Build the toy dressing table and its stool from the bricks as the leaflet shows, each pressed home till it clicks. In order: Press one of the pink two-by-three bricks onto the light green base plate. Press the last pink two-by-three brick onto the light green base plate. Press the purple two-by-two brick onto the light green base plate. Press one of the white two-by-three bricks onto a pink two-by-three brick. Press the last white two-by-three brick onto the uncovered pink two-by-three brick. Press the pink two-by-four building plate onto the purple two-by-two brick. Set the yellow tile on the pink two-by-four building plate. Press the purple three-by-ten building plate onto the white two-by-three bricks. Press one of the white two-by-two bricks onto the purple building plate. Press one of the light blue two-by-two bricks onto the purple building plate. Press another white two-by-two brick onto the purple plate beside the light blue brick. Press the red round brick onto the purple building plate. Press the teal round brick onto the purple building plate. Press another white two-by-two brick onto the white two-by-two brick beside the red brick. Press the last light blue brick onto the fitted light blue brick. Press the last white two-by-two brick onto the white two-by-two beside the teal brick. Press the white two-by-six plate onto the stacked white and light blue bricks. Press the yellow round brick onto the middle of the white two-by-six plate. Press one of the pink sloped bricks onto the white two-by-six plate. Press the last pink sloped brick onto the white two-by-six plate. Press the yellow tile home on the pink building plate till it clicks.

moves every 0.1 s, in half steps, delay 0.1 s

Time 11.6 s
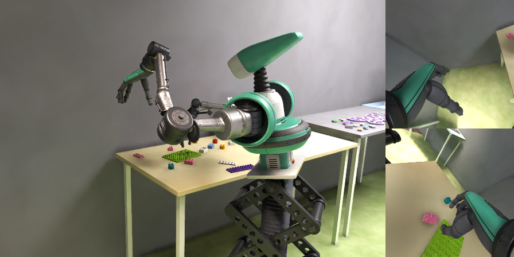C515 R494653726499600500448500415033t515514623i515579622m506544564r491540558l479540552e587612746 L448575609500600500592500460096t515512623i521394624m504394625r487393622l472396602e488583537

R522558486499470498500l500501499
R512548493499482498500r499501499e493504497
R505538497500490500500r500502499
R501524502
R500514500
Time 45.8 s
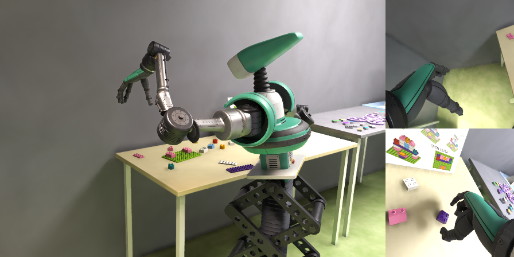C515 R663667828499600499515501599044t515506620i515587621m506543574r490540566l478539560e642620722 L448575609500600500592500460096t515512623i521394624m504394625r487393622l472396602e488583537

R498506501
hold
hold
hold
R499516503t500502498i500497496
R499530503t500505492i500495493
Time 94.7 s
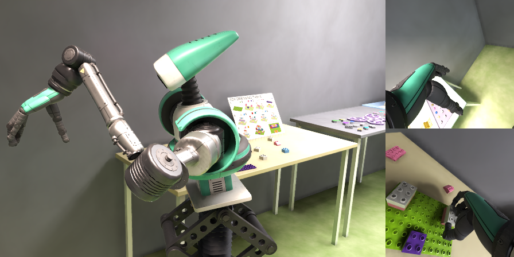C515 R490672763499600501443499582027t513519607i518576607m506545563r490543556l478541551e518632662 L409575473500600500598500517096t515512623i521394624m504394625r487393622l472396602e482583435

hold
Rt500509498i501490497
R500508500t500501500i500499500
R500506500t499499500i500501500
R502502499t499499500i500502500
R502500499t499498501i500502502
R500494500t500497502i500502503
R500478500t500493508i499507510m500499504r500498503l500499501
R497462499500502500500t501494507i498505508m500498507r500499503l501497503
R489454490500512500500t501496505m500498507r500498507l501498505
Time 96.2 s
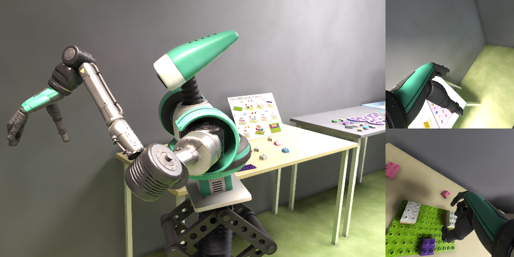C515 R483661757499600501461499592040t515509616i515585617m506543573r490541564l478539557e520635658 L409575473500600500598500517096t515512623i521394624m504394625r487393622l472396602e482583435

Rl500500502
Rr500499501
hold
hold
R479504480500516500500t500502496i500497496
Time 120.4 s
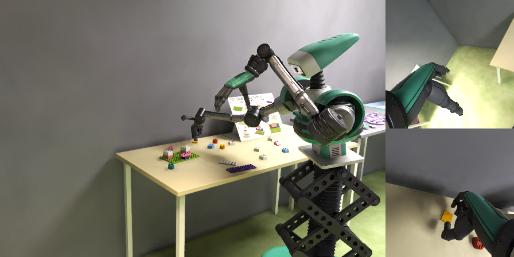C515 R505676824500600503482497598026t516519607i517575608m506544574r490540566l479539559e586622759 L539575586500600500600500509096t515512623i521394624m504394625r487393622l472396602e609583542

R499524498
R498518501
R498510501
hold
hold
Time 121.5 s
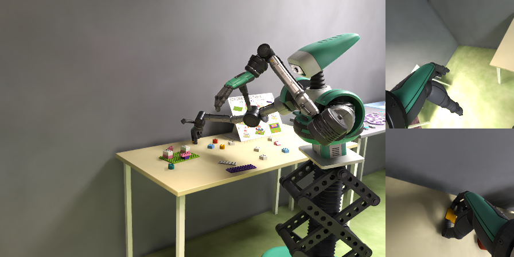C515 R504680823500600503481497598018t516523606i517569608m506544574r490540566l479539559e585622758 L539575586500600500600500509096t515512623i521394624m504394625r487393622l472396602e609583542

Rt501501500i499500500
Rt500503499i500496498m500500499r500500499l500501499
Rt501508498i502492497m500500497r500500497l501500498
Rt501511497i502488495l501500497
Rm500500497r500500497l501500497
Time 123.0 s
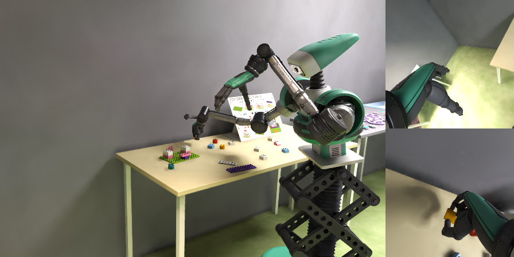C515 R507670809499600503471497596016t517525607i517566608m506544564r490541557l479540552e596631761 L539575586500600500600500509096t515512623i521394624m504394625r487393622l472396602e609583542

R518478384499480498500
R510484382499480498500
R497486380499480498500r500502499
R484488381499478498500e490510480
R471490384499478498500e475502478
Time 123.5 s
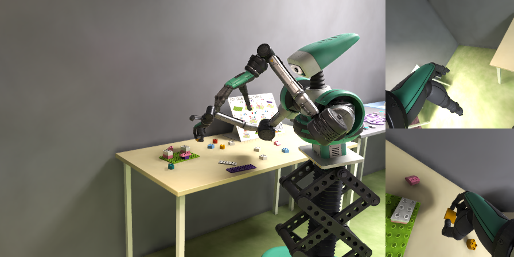C515 R510664780500600503455497589016t517525607i517567608m506545563r490543556l478541551e605640758 L539575586501600500600500509096t515512623i521394624m504394625r487393622l472396602e609583542

R460492388499480498500
R450494392497480499500
R444498393497480499500
R442502397497478499500
R448512410500480500500
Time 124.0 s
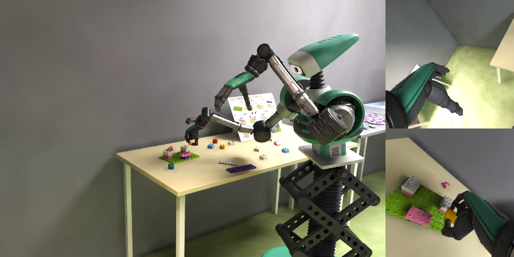C515 R499663752500600502439498579016t517525607i517567608m506545563r490543556l478541551e596641749 L539575586500600500600500509096t515512623i521394624m504394625r487393622l472396602e609583542

R459522429500484500500
R476532456
R490532483498496501500
R499526498
R501516502
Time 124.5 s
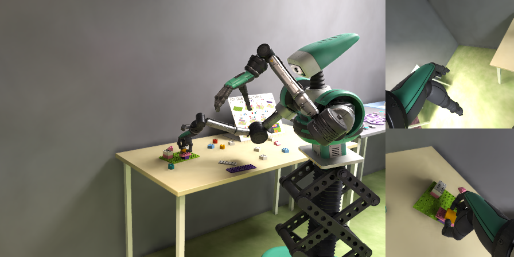C515 R492668739501600502432499573016t517525607i517567608m506545563r490543556l478541551e590640741 L539575586500600500600500509096t515512623i521394624m504394625r487393622l472396602e609583542

hold
hold
hold
R500502500t499512494
hold
hold
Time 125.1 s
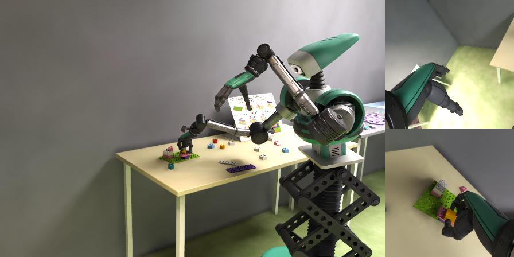C515 R492669740500600502432499573016t517525607i517567608m506545563r490543556l478541551e590641741 L539575586500600500600500509096t515512623i521394624m504394625r487393622l472396602e609583542

R498504501497500502500
R498506504494500501500
R498508504494500501500
R499508503496500500500
R500510500
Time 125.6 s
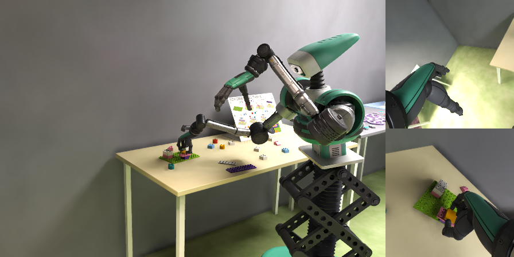C515 R491670740499600499432501573016t517525607i517567608m506545563r490543556l478541551e591641741 L539575586500600500600500509096t515512623i521394624m504394625r487393622l472396602e609583542

R502512499
R503510501
hold
R499506503
R497506502
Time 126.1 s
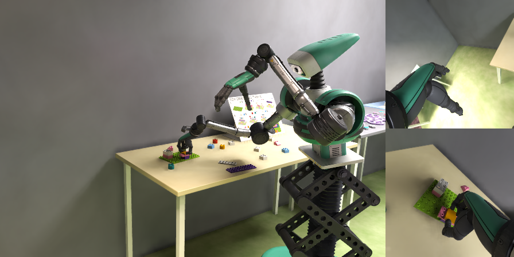C515 R492671740499600498432501573016t517525607i517567608m506545563r490543556l478541551e591641741 L539575586500600500600500509096t515512623i521394624m504394625r487393622l472396602e609583542

R497506499
R498506497
R501506497
R502506496
R502508499
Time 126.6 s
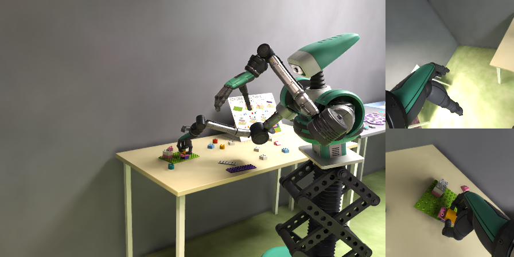C515 R491671740499600498432501573016t517525607i517567608m506545563r490543556l478541551e591641741 L539575586500600500600500509096t515512623i521394624m504394625r487393622l472396602e609583542

R500510500
R500516500
R500522500
R500528500
R500532500
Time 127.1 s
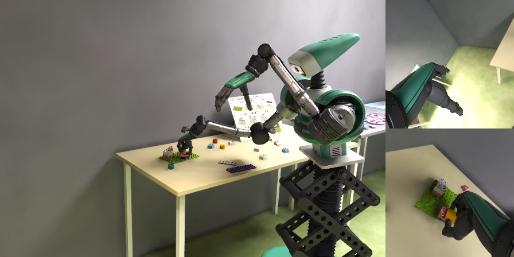C515 R492672740499600498432500573015t517525606i517566607m506545563r490543556l478541551e591642741 L540575586500600500600500509096t515512623i521394624m504394625r487393622l472396602e609583542

R501528502t499512496i502488496
R501526502
R499518503t501511497i502487496
R499510503
R500508500
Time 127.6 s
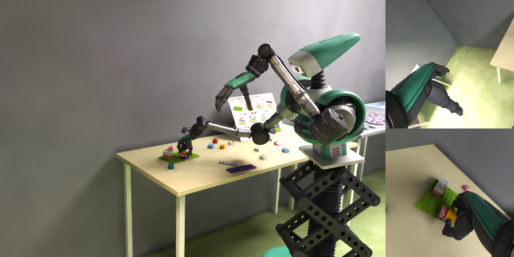C515 R492673740498600498432500573015t516526606i517566606m506545563r490543556l478541551e592642740 L540575586500600500600500509096t515512623i521394624m504394625r487393622l472396602e610583542

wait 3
R500508500t500506498i501493498
R498506501t500499500i500499500
Ri500501500
R501504502t500498500i500501500
R500500500t500498500i500502500
R500496500t499497500i499502500
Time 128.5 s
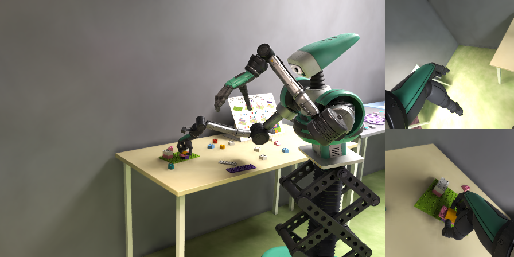C515 R492672740499600498432501573018t517524606i517568607m506545563r490543556l478541551e591642740 L539575586500600500600500509096t515512623i521394624m504394625r487393622l472396602e609583542

R500488500t499495500i499506500m500499504r500498504l500500502
R500480500t499497500m500498507r500499503l500499503
R500480500t500499500m500498507r500498507l501498506
R500486500m500500506r500500504
Rm500501504r500500504l500500503
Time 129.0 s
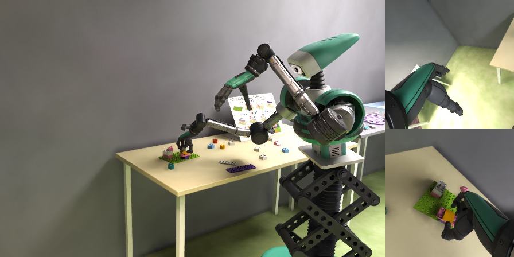C515 R492669740499600498432501573024t516519606i516574607m506543570r490541561l478540556e591641741 L539575586500600500600500509096t515512623i521394624m504394625r487393622l472396602e609583542

Ri500500501m500501503r500500502l500500502
R500502500r500500502
hold
Rr500499501l501500501
R500500500t501505500i501494500r500499502
Rt501510500i501489500
R500500500502498499500t501510500i501488500l500500501
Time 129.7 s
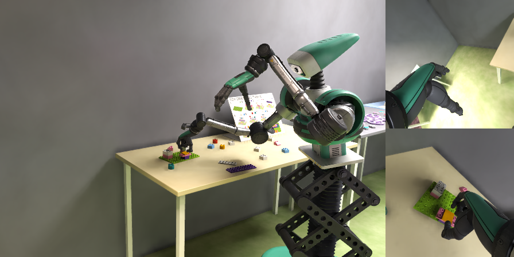C515 R492668740499600498432501573020t517522606i517571608m506544574r490541566l479539559e590641741 L539575586500600500600500509096t515512623i521394624m504394625r487393622l472396602e609583542

R500502500t501508500i501495500
R500504500502498499500t500499500i500499499
R500504500502498499500t500499498i501495497m500500499r500500498l500500499
Rt500497500i500498500m500500501r500500499l501500500
R500502500502500499500t500503500m500500501
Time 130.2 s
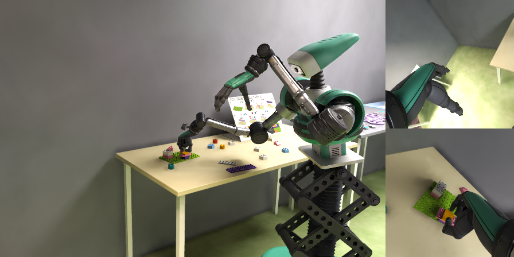C515 R492668740500600499431501572009t517529606i518561606m507544573r490541566l478539559e590641741 L539575586500600500600500509096t515512623i521394624m504394625r487393622l472396602e609583542

R500506500r500500501
R500512500t500502499i500498499m500500499
R500520500t501506497i501494497m500500497r500500497l500500498
R500526500t500501500i500501500m499500500r500499500l499500500
R500528500m500500501r500500501e501500506
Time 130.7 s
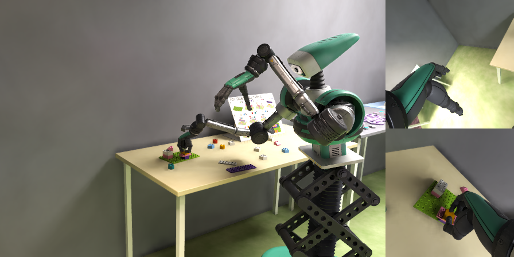C515 R491670740501600500431500572002t518534605i519558606m507544572r490540565l479539559e590641741 L539575586500600500600500509096t515512623i521394624m504394625r487393622l472396602e609583542

R500528500m500500502l500500501
R503530501t500498502i499503503
R501530502i499503503
R501524502t501497503i499504503
R501510502i499504504
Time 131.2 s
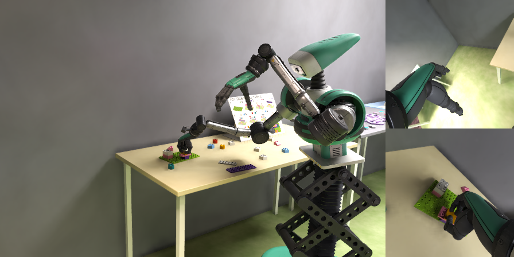C515 R491671740499600500431499572002t517534604i519559605m506543574r490540566l478539560e591641741 L540575586500600500600500509096t515512623i521394624m504394625r487393622l472396602e609583542

R503504501t501496504i499505505
R501504502501500497500t501496504
R501506502t500497503i498505504
hold
Ri499504502
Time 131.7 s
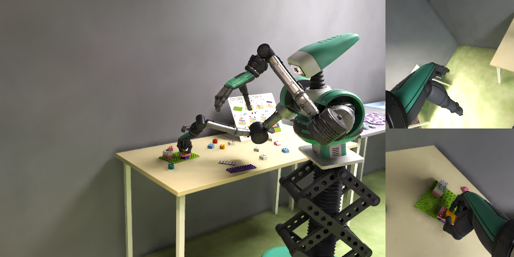C515 R491670740500600500431500572005t518532607i518561609m506544574r490540566l478539560e590641741 L539575586500600500600500509096t515512623i521394624m504394625r487393622l472396602e609583542

R501508502t500495502i499506502
R501498502t499489502i498513501
R501486502t498482500i497519500
R503472501500492500500t496477501i497524500
R506462499500482500500t498487504i499512504
R515464493500472500500t499497503i500502504
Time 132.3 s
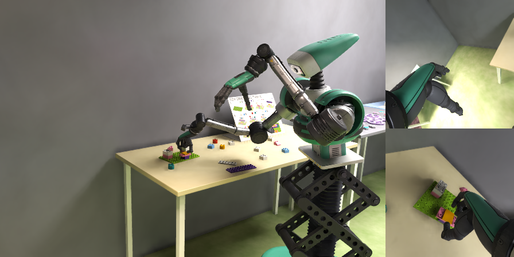C515 R492667740501600500429500571033t516514609i515581610m506544574r490540566l478539560e590640742 L539575586501600500600499509096t515512623i521394624m504394625r487393622l472396602e609583542

R522470489500464500500i500496503
R528476488500460500500t500502501i500496501
R531478486500460500500
R535482484500460500500
R536486483500460500500
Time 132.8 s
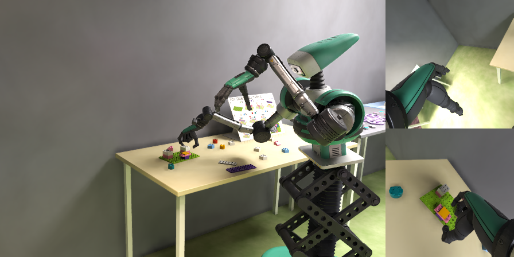C515 R497659737500600501412500547037t515511613i515583614m506544574r490540566l478539560e596641749 L539575586500600500600500509096t515512623i521394624m504394625r487393622l472396602e609583542

R536488483499460498500
R536488483499460498500
R537488484500458500500
R536490483500458500500
R536490483500460500500e524486532
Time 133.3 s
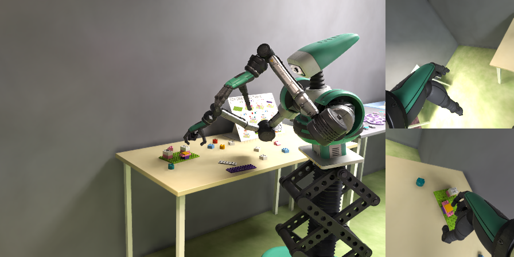C515 R506655733500600501401500513037t515511613i515582614m506544574r490540566l478539560e604641756 L539575586501600500600500509096t515512623i521394624m504394625r487393622l472396602e609583542

R536492483499460498500
R538494482499460498500
R538496482499460498500
R538496482500460500500
R538496482500460500500
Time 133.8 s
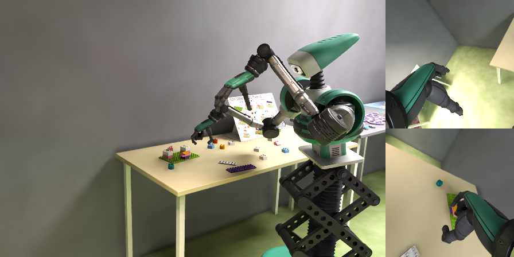C515 R516653728500600501403501478037t515511613i515582614m506544574r490540566l478539560e611639763 L539575586500600500600500509096t515512623i521394624m504394625r487393622l472396602e609583542

R539500483499460498500
R539500483499458498500
R538504482499458498500
R538504482500460500500
R538506482500460500500
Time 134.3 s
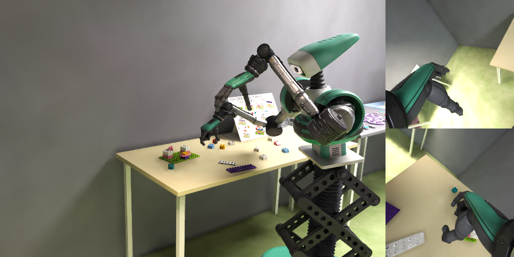C515 R526652724500600501417501444037t515511613i515582614m506544574r490540566l478539560e616637767 L539575586500600500600500509096t515512623i521394624m504394625r487393622l472396602e609583542

R538506482500460500500
R538508482499460498500
R538510482499460498500
R536512483499460498500
R536514483500460500500
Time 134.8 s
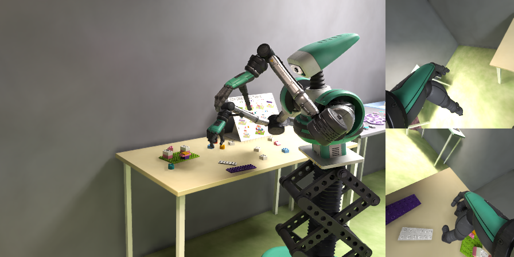C515 R535653719500600501441501419037t515511613i515582614m506544574r490540566l478539560e620636769 L539575586500600500600500509096t515512623i521394624m504394625r487393622l472396602e609583542

R538516482500460500500
R538516482499458498500
R536516483499460498500e493500500
R536516485500460500500e493500500
R536518483500460500500e493498500
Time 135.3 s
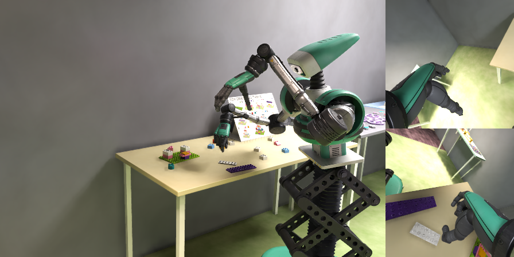C515 R545656715500600500473500404037t515511613i515582614m506544574r490540566l478539560e621635770 L539575586500600500600500509096t515512623i521394624m504394625r487393622l472396602e609583542

R535518484502460499500e491494501
R535518484501460497500
R535520484499460498500
R535522484500460500500
R533524485500460500500
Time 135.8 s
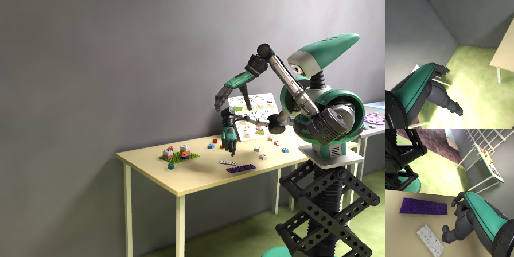C515 R554660711500600500508500400037t515511613i515582614m506544574r490540566l478539560e620635770 L539575586500600500600500509096t515512623i521394624m504394625r487393622l472396602e609583542

R533524485500458500500
R531526486499460498500
R523528488500464500500
R515528491502470499500
R509528495502480499500
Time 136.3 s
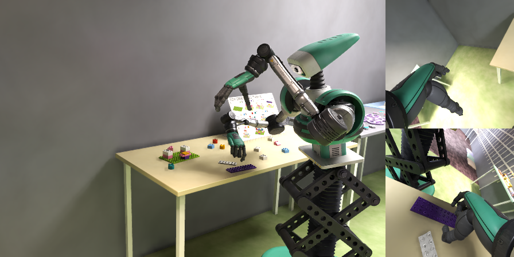C515 R561666707499600500542500409037t515511613i515582614m506544574r490540566l478539560e617636769 L539575586500600500600500509096t515512623i521394624m504394625r487393622l472396602e609583542

R503528498
R501522502500498500500
R500514500
hold
hold
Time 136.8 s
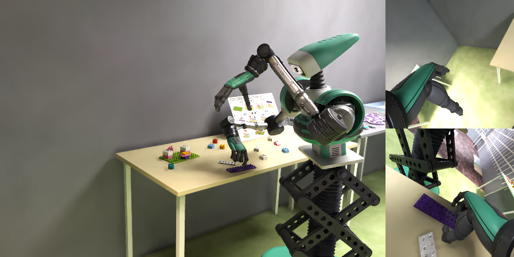C515 R563672707500600501550501414037t515511613i515582614m506544574r490540566l478539560e617636768 L539575586500600500600500509096t515512623i521394624m504394625r487393622l472396602e609583542

R500502500
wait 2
R504514500
R506526499497500499500
R509532499
R504528500
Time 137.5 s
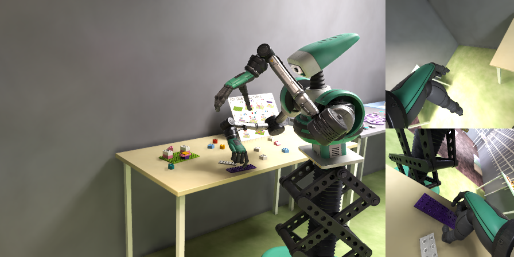C515 R563674706500600500550500413037t515511613i515582614m506544574r490540566l478539560e618637768 L539575586500600500600500509096t515512623i521394624m504394625r487393622l472396602e609583542

R503522501
R502516499
hold
hold
hold
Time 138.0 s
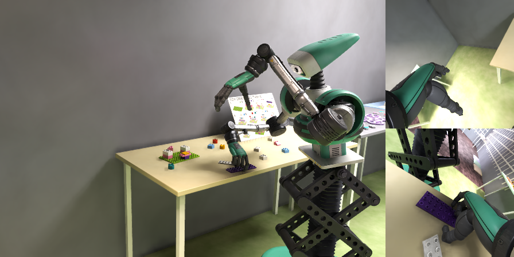C515 R564678706500600500550500413037t515511613i515582614m506544574r490540566l478539560e619637767 L539575586500600500600500509096t515512623i521394624m504394625r487393622l472396602e609583542

R500510500t501505494i501496494
R500514500
R500514500t501505495i501496495
Rt501505498i501496499
R500506500t501505499i501495500
Rt500501500i500499500
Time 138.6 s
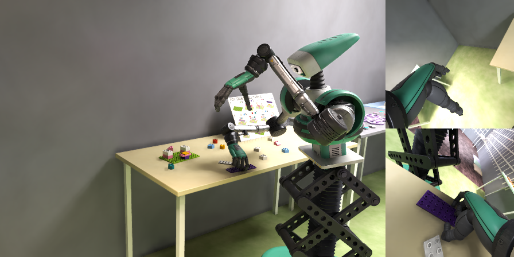C515 R564680706500600500550500414029t516517607i516577607m506544574r490540566l478539560e619638767 L539575586500600500600500509096t515512623i521394624m504394625r487393622l472396602e609583542

Rt500505499i500496498m500500498r500500498l500500499
Rt500510498i501491497m500500497r500500497l501500497
Rt501513497i502488496m500500497r500500497
Rm500500497r500500497l501501497
R500504500t501513497i502487497m500500497r500500497
Rm500500497r500500497l500500498
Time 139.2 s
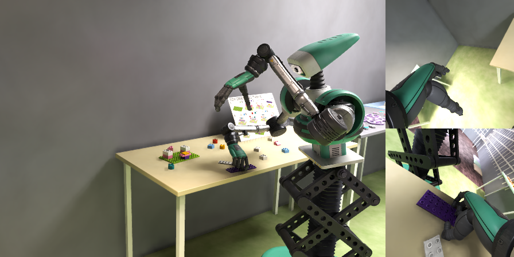C515 R564680706500600500550500413026t516519607i516576607m506544571r490540563l479540556e619638767 L539575586500600500600500509096t515512623i521394624m504394625r487393622l472396602e609583542

Rm500500497r500500497l500500498
hold
Ri502487496m500500497r500501497l500501498
R500500500
R500494500m500500497l500501498
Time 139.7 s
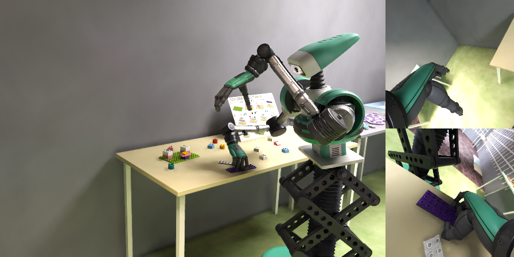C515 R564680706500600500550500414026t516519607i516576607m506544566r490541558l479541553e619638767 L539575586500600500600500509096t515512623i521394624m504394625r487393622l472396602e609583542

R498486501500504500500m500501498r500501498
R497482502500508500500
R491482505500516500500
R483482510500522500500m500501499r499502499
R474482516500530500500
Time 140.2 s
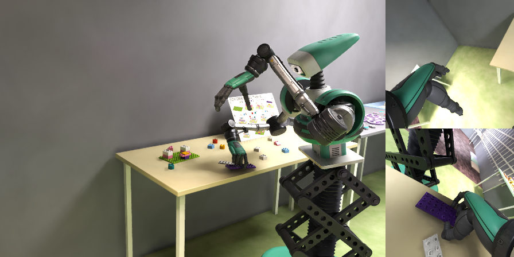C515 R563676707500600500543500410027t516518607i517575607m506545563r490542556l478541551e620637768 L539575586500600500600500509096t515512623i521394624m504394625r487393622l472396602e609583542

R468484520500536500500
R462486523500540500500e508500502
R459488525500542500500
R459490525500542500500
R459492525500542500500
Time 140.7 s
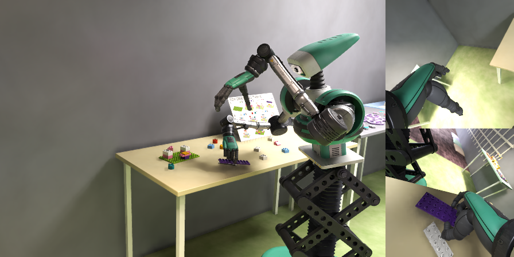C515 R554672712500600500512500401027t516518607i517575607m506545563r490543556l478541551e622637769 L539575586500600500600500509096t515512623i521394624m504394625r487393622l472396602e609583542

R459492525501540502500
R459492525501540502500
R459492525501542502500
R459494525500542500500
R457494526500542500500
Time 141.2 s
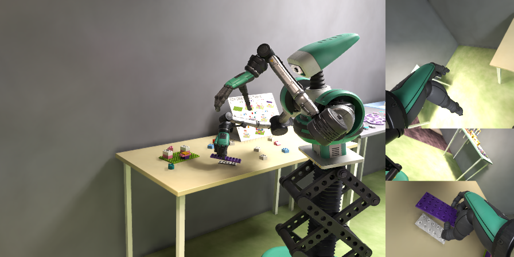C515 R543669718500600500476500403027t516518607i517575607m506545563r490543556l478541551e623637769 L539575586500600500600500509096t515512623i521394624m504394625r487393622l472396602e609583542

R457494526498540501500
R459494525501542502500
R459494525501542502500
R459494525501542502500
R459494525500540500500
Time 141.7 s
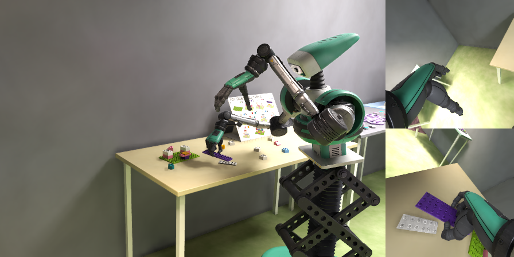C515 R533667725500600500443500418027t516518607i517575607m506545563r490543556l478541551e622638768 L539575586500600500600500509096t515512623i521394624m504394625r487393622l472396602e609583542

R459494525500540500500
R459494525501542502500
R459492525501542502500
R459492525500542500500
R468496520500532500500
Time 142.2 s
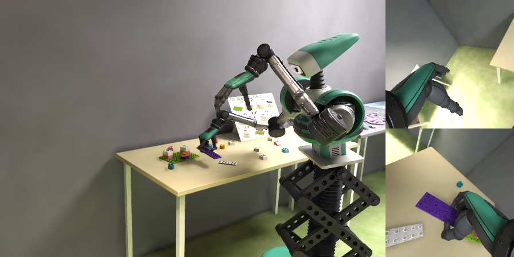C515 R522665731500600500417500444027t516518607i517575607m506545563r490543556l478541551e620639766 L539575586500600500600500509096t515512623i521394624m504394625r487393622l472396602e609583542

R483500510501516502500
hold
hold
hold
R484498508500516500500e485504491
